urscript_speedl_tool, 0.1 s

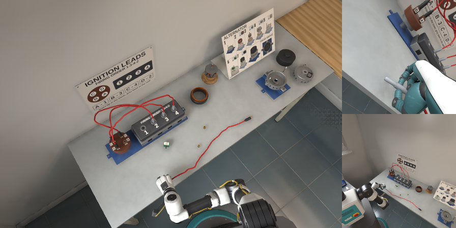R -35 1343 221, 18 96 21, -60 -6 80, 0, tips 18 35 105, 19 56 107, 7 45 62, -11 42 56, -22 42 51. Base. Camera 1374, -1 90 43, 100 1 0

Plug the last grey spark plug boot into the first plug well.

speedl(in_tool([-0.197, -0.058, 0.071, -0.09, -0.60, -0.01]), a=5)
rq_move(255)
set_thumb([0.000, 0.000, 0.000])
set_index([0.000, 0.000, 0.000])
set_middle([0.000, 0.000, 0.000])
set_ring([0.000, 0.000, 0.000])
set_little([0.000, 0.000, 0.000])
set_base([0.000, 0.000, 0.00])
